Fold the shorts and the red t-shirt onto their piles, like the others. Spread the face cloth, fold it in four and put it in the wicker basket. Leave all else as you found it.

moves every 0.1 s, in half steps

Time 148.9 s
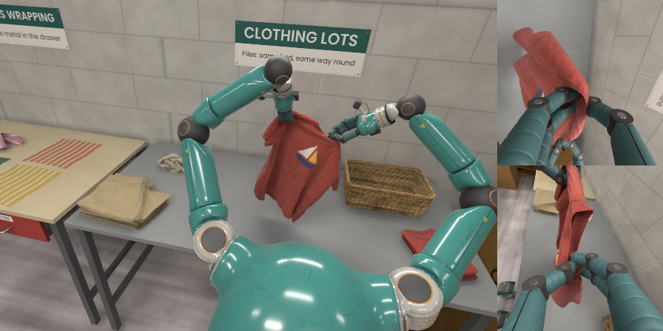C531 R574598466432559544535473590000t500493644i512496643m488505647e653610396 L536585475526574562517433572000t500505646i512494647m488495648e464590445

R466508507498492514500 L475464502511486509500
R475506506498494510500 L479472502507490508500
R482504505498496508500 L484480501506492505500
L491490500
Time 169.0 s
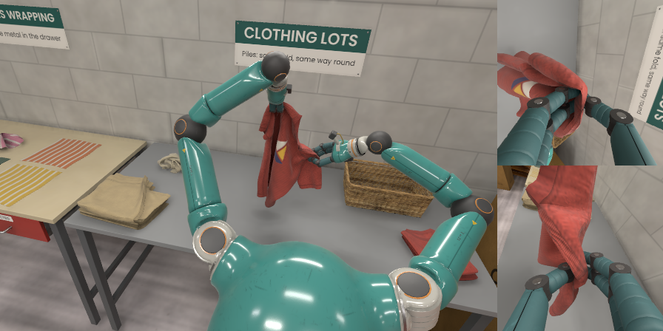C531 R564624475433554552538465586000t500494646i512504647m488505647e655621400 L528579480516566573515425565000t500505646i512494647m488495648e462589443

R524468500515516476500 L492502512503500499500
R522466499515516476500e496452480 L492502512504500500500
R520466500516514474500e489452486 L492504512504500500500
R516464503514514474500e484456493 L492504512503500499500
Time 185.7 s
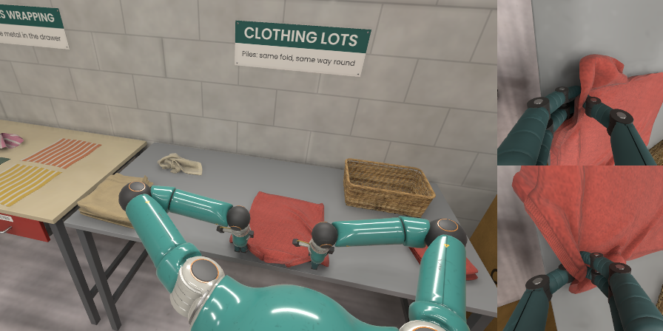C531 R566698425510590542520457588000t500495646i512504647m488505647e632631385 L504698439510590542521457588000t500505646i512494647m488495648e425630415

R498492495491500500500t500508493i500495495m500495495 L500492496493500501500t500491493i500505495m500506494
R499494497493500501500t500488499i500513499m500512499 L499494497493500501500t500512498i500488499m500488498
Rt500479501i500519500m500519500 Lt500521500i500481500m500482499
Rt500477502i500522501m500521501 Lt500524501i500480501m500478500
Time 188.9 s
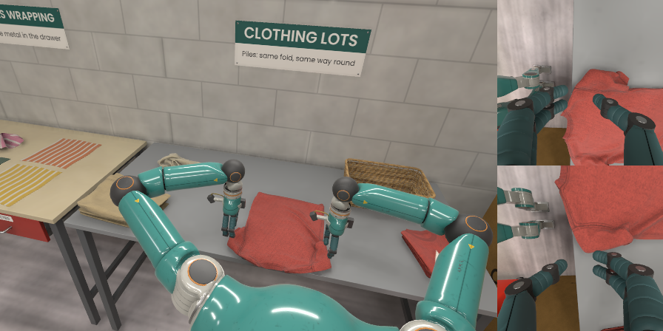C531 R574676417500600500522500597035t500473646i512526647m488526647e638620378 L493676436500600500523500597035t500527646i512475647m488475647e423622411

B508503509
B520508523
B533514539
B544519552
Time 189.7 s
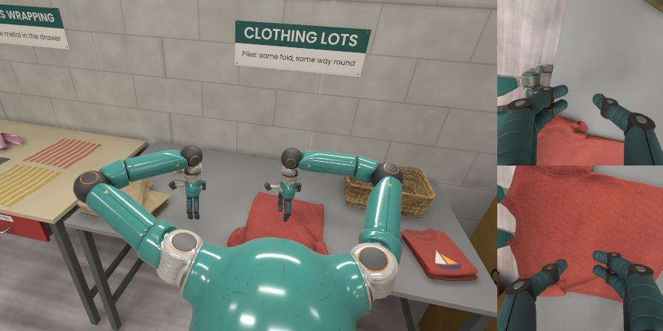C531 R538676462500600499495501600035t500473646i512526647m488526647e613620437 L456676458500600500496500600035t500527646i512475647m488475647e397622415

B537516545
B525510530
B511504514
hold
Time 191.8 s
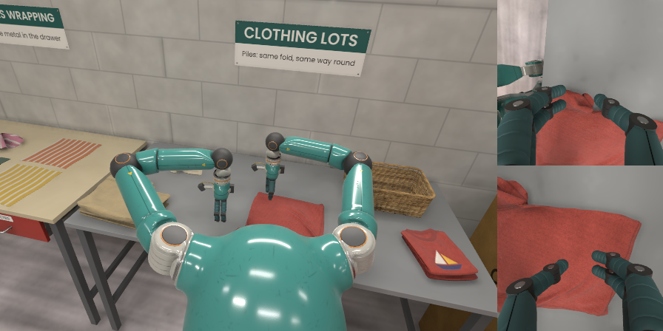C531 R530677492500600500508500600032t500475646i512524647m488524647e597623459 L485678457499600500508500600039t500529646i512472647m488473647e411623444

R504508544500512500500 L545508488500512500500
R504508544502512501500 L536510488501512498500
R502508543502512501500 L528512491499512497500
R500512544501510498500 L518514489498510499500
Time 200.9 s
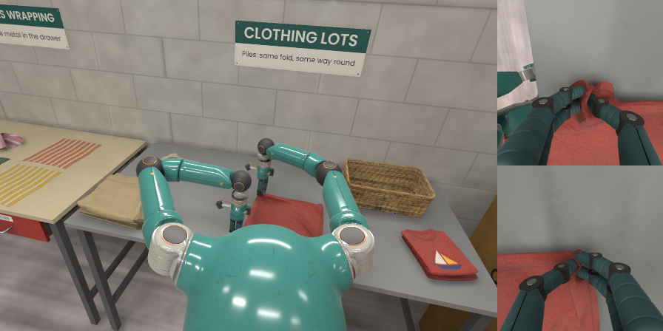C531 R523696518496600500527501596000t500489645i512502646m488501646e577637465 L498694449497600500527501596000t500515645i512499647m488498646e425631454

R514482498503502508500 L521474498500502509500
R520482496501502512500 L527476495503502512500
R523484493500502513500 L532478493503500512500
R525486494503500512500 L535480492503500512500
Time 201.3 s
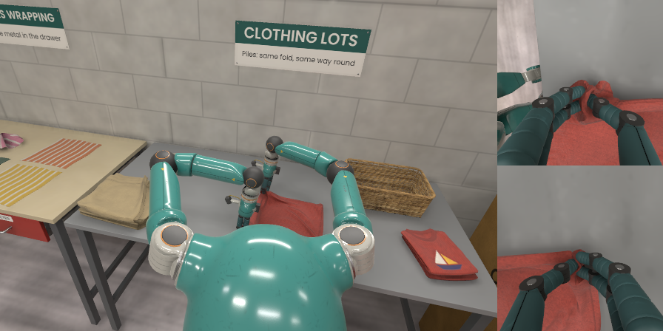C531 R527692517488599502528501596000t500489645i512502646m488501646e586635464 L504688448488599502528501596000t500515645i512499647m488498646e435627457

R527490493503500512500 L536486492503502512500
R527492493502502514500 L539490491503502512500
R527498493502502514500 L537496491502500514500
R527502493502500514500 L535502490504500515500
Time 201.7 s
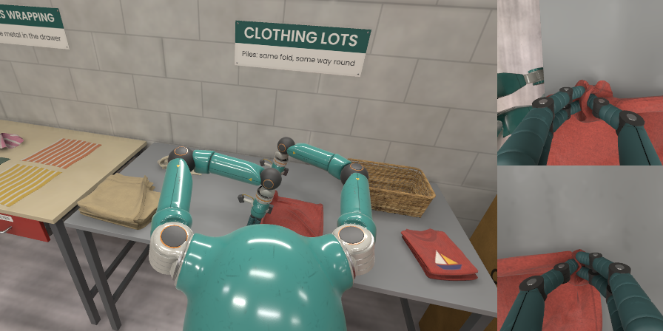C531 R532690516479598505529502596000t500489645i512502646m488501646e598636461 L511687447479598504529502596000t500515645i512499647m488498646e450624459

R528506491502500514500 L537508491505500513500
R531510490502500514500 L538510489503500512500
R528512491502500514500 L535514490502500514500e566494495
R525516494502500514500 L531518490502500514500e564484490
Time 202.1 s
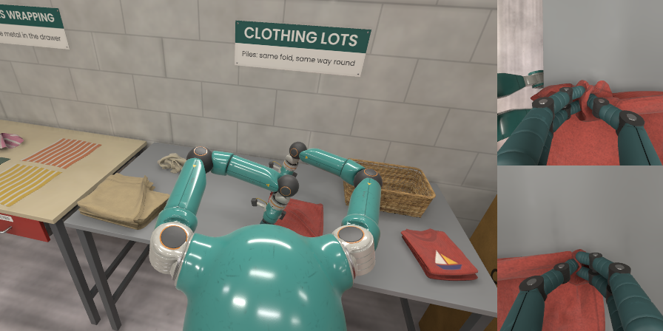C531 R539693513468594507529503596000t500489645i512502646m488501646e609639457 L520689444467594507528503596000t500515645i512499647m488498646e465623459

R520518494503500512500 L528522491503500512500e559482487
R518518495502500510500 L523524493503500508500e551494488
R513518495503500508500 L519524493503500508500
R511520496501500507500 L513524495
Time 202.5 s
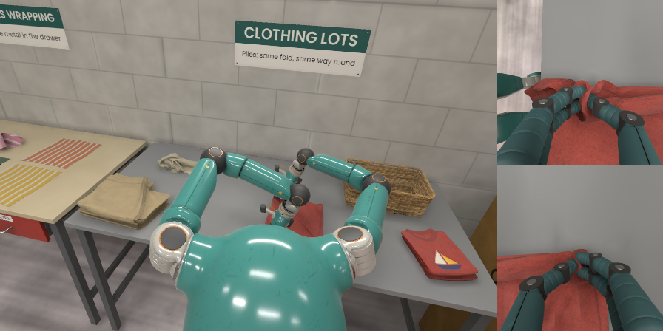C531 R542697512461592509528503596000t500489645i512502646m488501646e616642453 L525694443461591509528503596000t500515645i512499647m488498646e477622456

R507514499502500505500 L510520498501500503500
R504512500501500503500 L505516498501500503500
hold
hold
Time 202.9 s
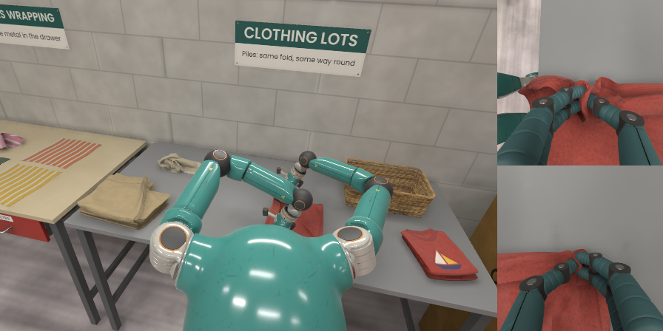C531 R543698512459591509528503596000t500489645i512502646m488501646e618643452 L526697442459591509528503596000t500515645i512499647m488498646e480624456

R500502500
hold
R500502500499500502500 L500500500499500502500
R500502500500500504500 L500500500499500506500
R500500500502500510500 L500500500502500510500
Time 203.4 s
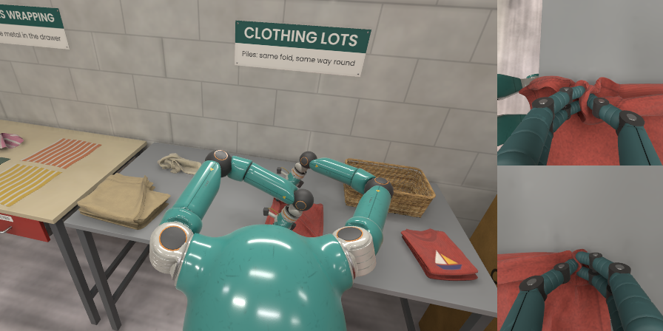C531 R543698512457590509528504596000t500489645i512502646m488501646e618644452 L526697442457590509528504596000t500514645i512499647m488498646e481624456

R500498500504500515500 L500498500504500515500e528484486
R500498500506500520500 L500496500504500520500e541470477
R500498500505500522500 L500496500504500520500e546466472
R500498500505500522500 L500496500504500520500e546474472
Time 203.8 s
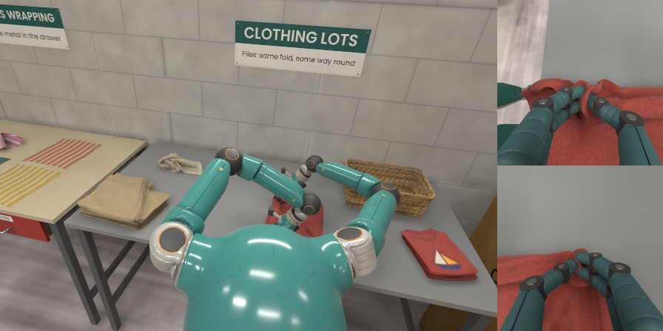C531 R543697512444582513528504596000t500489645i512502646m488501646e623647448 L525696442445583512528504596000t500514645i512499647m488498646e489619451

R500500500505500522500 L499498502506500520500
R500498500505500522500 L497498501505500522500e546492472
R500498500505500522500 L498498499503500521500e545488470
R500498500505500522500 L500496500504500520500
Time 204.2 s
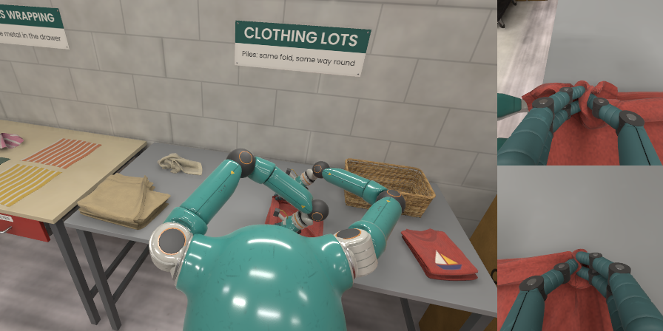C531 R543697512431571516527505596000t500489645i512502646m488501646e628651444 L525695442432572515527505596000t500514645i512499647m488498646e499617445

R499498502505500522500 L499496502506502520500e537496473
R499500502505500522500 L497498501506500520500e544494465
R500498500505500522500 L500498500504500520500
R500498500505500522500 L500498500504500520500
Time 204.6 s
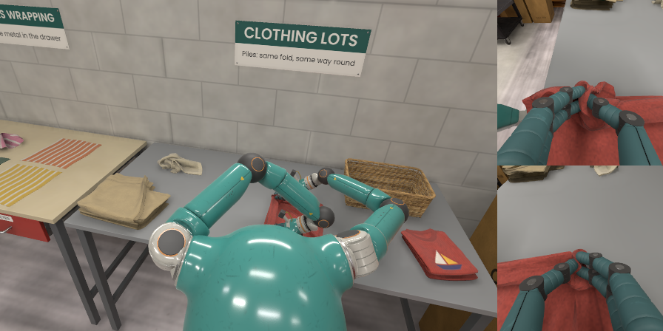C531 R542696512421558518526506596000t500489645i512502646m488501646e630657441 L524694443422560517526506596000t500514645i512499647m488498646e507617439

R497500501504500520500 L497498501504500520500
R497500501503500517500 L497498501504500515500
R498500499502500514500 L498498499502500510500e517504486
R498500499502500510500 L500500500501500507500
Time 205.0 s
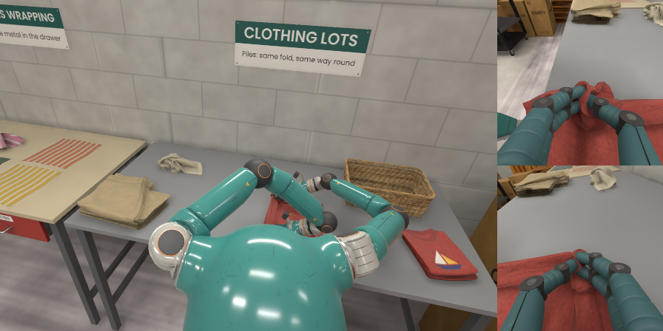C531 R542696513414548519525506597000t500489645i512502646m488501646e631663438 L524694443416552518525506597000t500514645i512499647m488498646e512619436

R500500500 L500500500502500505500
hold
hold
R504494500 L507492499
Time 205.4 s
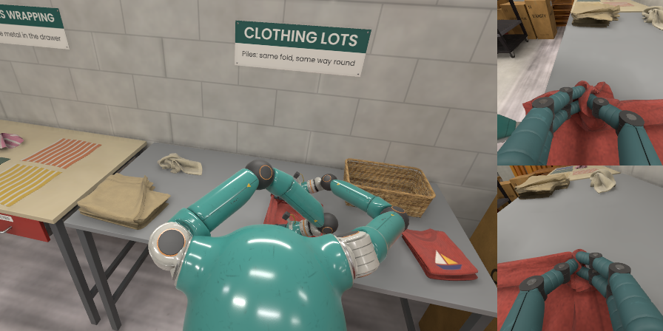C531 R542696513414547519525506597000t500489645i512502646m488501646e632664438 L524694443415550519525506597000t500514645i512499647m488498646e513620435

R508488497 L512486497
R511486496 L515484496
R508490497 L515486496
R504494500 L510492498
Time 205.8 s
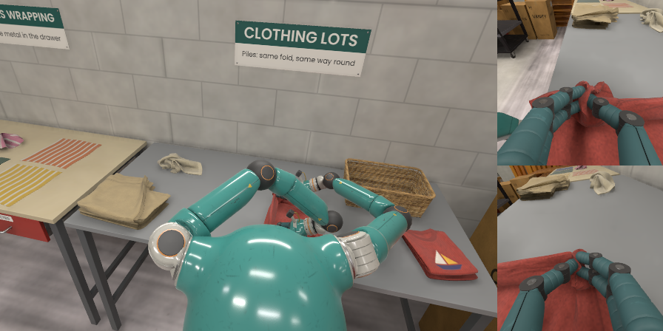C531 R544693512414547519525506597000t500489645i512502646m488501646e633662437 L527690442416550519525506597000t500514645i512499647m488498646e514619434

hold
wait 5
R501500498t500521488i500486492m500486492 Lt500478489i500517490m500514492
R503500499t500506495i500502497m500502497 L502500501t500492496i500499497m500498498
R503502499t500488500i500519501m500519501 L503500499t500510500i500479500m500480501
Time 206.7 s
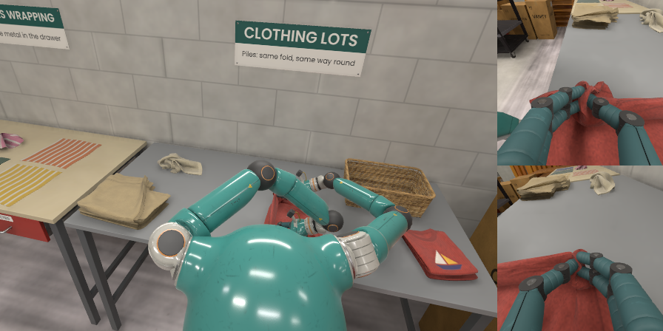C531 R544693512414547519525506597000t500489644i512504645m488503645e633662437 L527690442416550519525506597000t500513644i512497646m488496645e514619433

R503502499t500481501i500524501m500526501 L503502499t500517501i500473500m500478501
R503502499t500477502i500527502m500527502 L503502499t500520501i500472500m500474501
Rt500487501i500515501m500516501 L503502499t500512501i500484500m500484500
R502502501t500495500m500507500 L503502499t500504500i500494500m500492500
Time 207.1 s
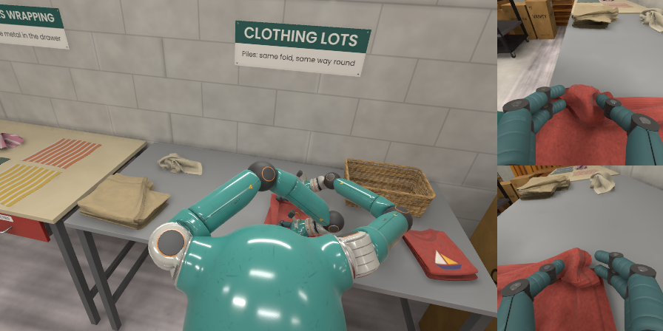C531 R545694512414547519525506597043t500469646i512529647m488529647e633662436 L528691442415550519525506597043t500531645i512470646m488471646e515620433

R502502501i500501500
R503502499t500501500 L502502501t500499500m500501500
L503502499
R503502499 L503502499
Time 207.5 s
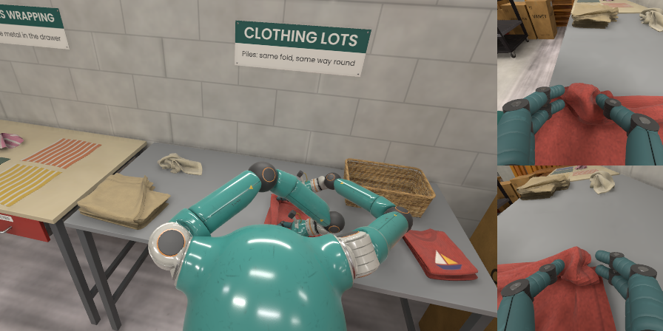C531 R545694512414547519525506597043t500469646i512529647m488529647e633663436 L528691442415550519525506597043t500531645i512471646m488471646e515620433

hold
hold
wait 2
R507488499496502494500 L505490498498500495500
R512472499492504488500e506454505 L512478499495500487500
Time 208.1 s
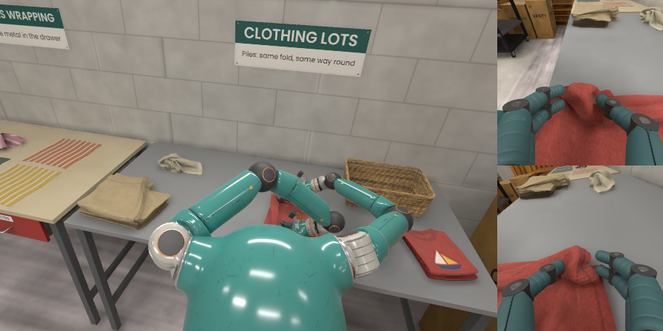C531 R546693512415549519526507596043t500470646i512529647m488529647e634661436 L529690441416551519525506597043t500531645i512471646m488471646e515620433

R514458498489504482500 L514466498495500478500
R515456496485506475500 L512462497495502473500
R516464494480512476500 L503466497489508475500
R515474496480518482500 L496472500484514482500e458458514
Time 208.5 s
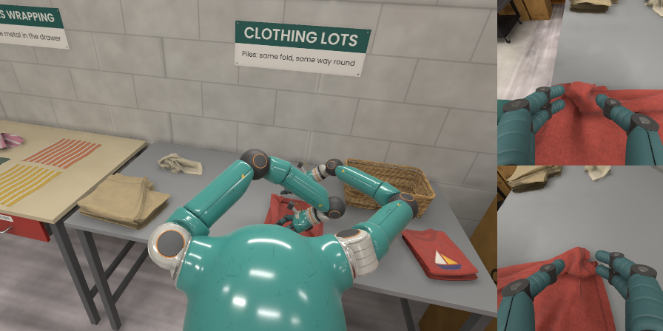C531 R549685511425563518533513594043t500470646i512529647m488529647e634648438 L531683441427566517529507595043t500531645i512471646m488471646e508610436

R513480495480522486500 L489476504481518485500
R511480494480522486500 L487478505481518485500
R510482493479520484500 L482480505483518484500
R508486493479520484500 L480482506483518484500
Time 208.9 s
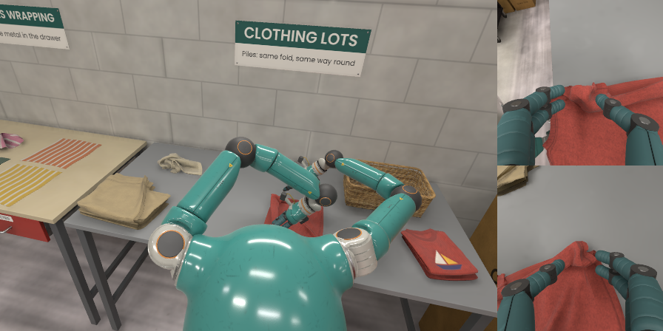C531 R552681509435574518549522584043t500470646i512529647m488529647e634641438 L529679442439577517544515589043t500531645i512471646m488471646e497603440

R507486494480522486500 L477482507483518484500
R507486494480522486500 L474484508482516485500
R505488494479520484500 L473486510482516485500
R505490494479520484500 L473490510483518484500
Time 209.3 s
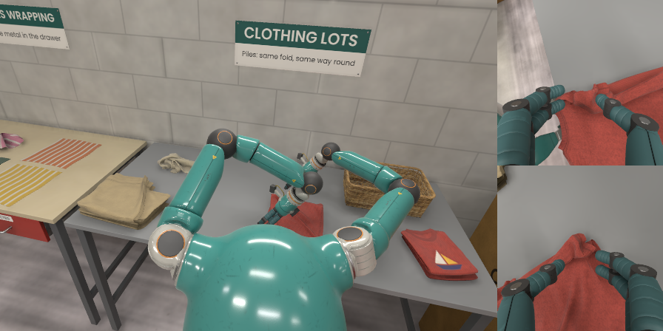C531 R554678508447583515565528571043t500470646i512529647m488529647e632636441 L524675443450586514557520580043t500531645i512471646m488471646e483600445

R505492494480520486500 L473492510483518484500
R504492495480522486500 L473494510482518485500
R504492495482522487500 L476496509483522484500
R502494495486524487500 L476498509487524485500
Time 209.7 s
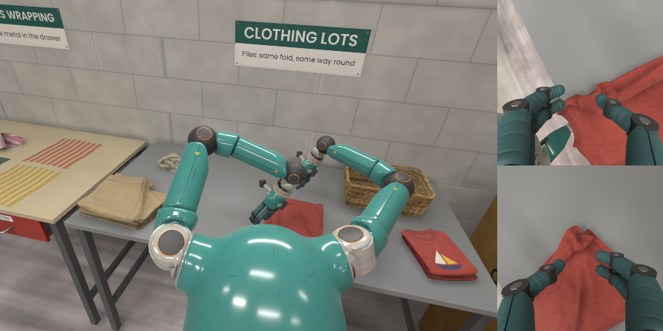C531 R555677506458590510578530554043t500470646i512529647m488529647e628632444 L518674445464593509571521567043t500531645i512471646m488471646e468600449

R502494495488526488500e487480505 L475500511489524486500
R502494495489526491500 L475500511490526484500
R502494496489526491500 L474500513491528485500
R502496495489526491500 L473500512491528485500
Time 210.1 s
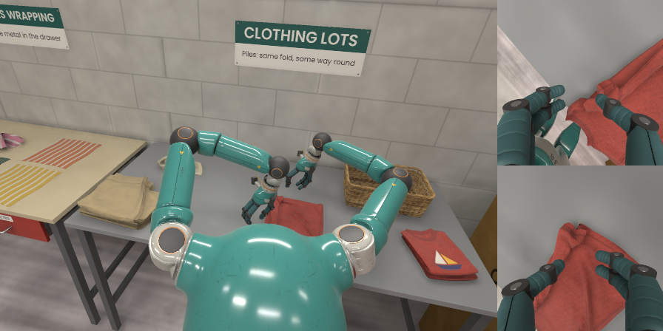C531 R556676505467594509590528535043t500470646i512529647m488529647e625629445 L513674448476597508585517550043t500531645i512471646m488471646e454603452

R502494496489526491500 L474498514491528485500
R502494496489526491500 L472500514491526485500
R502496496489526491500 L473500516491526485500
R502496496491526491500 L473500516491526485500
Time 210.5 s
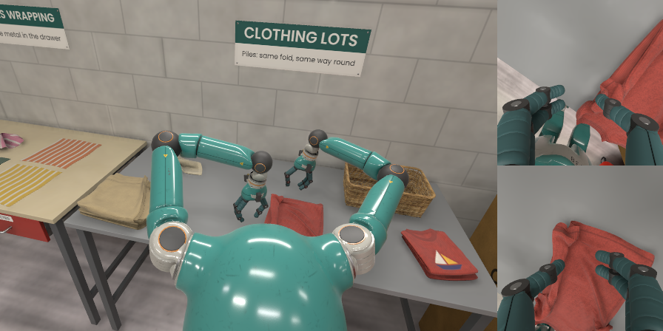C531 R557675504476597507596523514043t500470646i512529647m488529647e623627447 L507674451489599505595509530043t500531645i512471646m488471646e439607452

R502498496491524491500 L475500515491524487500
R500500496493520492500 L477500512492520490500
R498500499494514495500 L482500510495516491500
R500498500495510496500 L489502506498512495500
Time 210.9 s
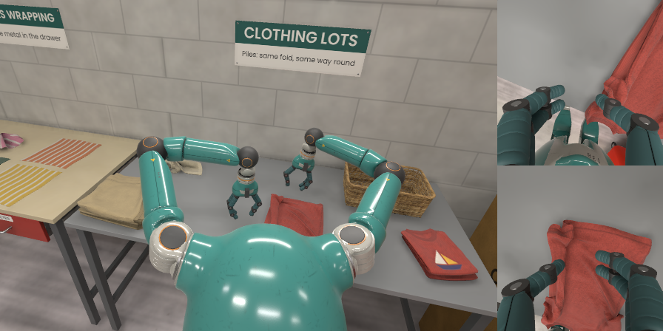C531 R557674504482598504598518498043t500470646i512529647m488529647e620625448 L503674454498600500599501515043t500531645i512471646m488471646e429612450

L496500505499506497500
R501500498
hold
hold
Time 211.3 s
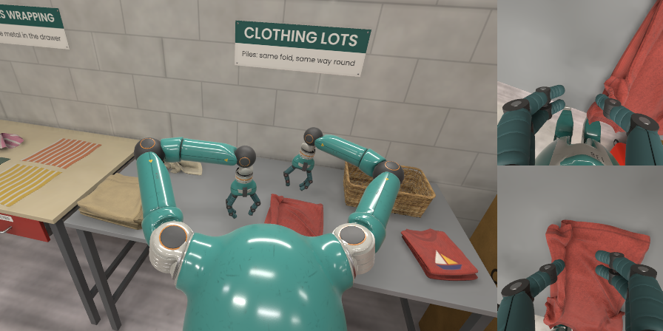C531 R557674503483598504598517495043t500470646i512529647m488529647e620625449 L502674454500600500599500512043t500531645i512471646m488471646e428612450

R488500501499494497500t500496500i500504500m500504500 L499500502498494499500t500504500i500496500m500495500
R477500503500486496500t500487500i500513500m500512500 L499500506497486497500t500513500i500487500m500487500
R463502503499478493500t500479500i500520500m500520500 L499502511497480497500t500519500i500481500m500481500
R456502504499472493500t500481500i500519500m500519500e456494524 L500504513497476497500m500484500
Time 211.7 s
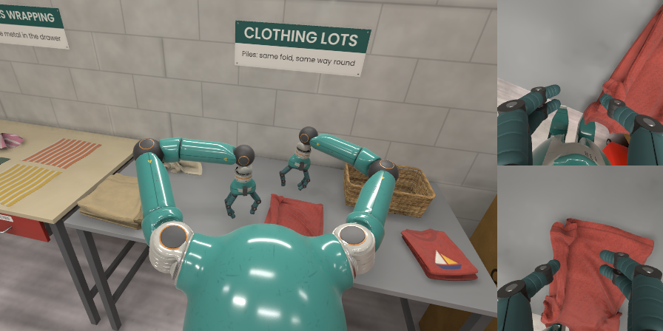C531 R553674504486599502599514505062t500459646i512539647m488539647e615625452 L502674456501600498598499521062t500541646i512461647m488461647e427613450

R454502505497470492500 L502506514496472494500e497500497
R456502504498470490500 L503506512496472494500
R457504502500470491500 L504506511496472494500
R459506503500468491500 L504510511495472496500
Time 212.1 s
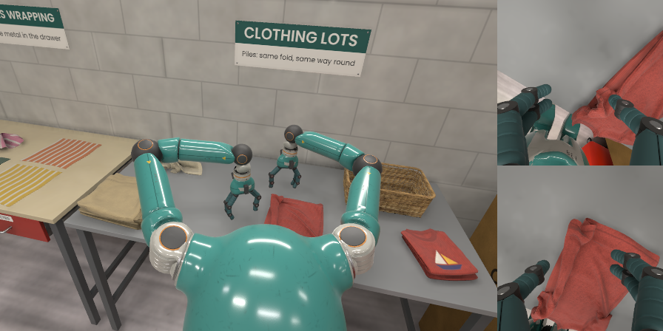C531 R543675504492600498596508527086t500447646i512551647m488551647e604624457 L503675458506600496591496541081t500550645i512452646m488452647e425613449

R461506504500468491500 L504512511496472494500
R463506503497470492500 L504512511496474494500
R467508500497470492500 L503512508496474494500
R469508501500470491500 L503514508495472496500
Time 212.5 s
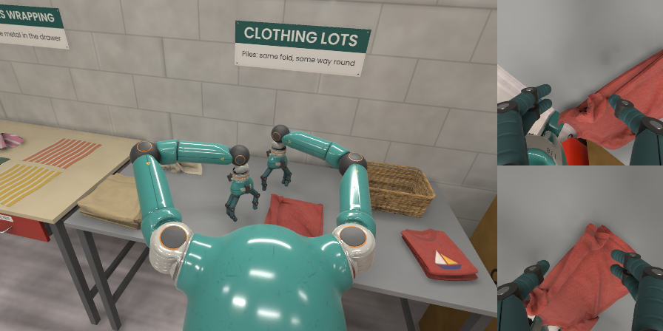C531 R535677505500600495587503549087t500447646i512551647m488551647e593625461 L504678460511599495580494559081t500550645i512452646m488452647e424615449

R471508502500470491500 L506516507495472496500
R473510501500470491500 L506516505496472494500
R478512501500470491500 L506516505496474494500
R479510502498470490500 L505516504496474494500
